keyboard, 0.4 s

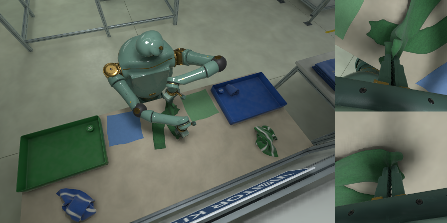R 130 1042 356, 0 100 0, 52 0 -85, 4. L 59 923 554, -1 100 0, -72 -1 -69, 3. Base. Camera 1094, 4 89 46, 100 -4 0

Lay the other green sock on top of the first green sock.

R> a36 r36 s13 e5 L> a7 f1 w2 e1
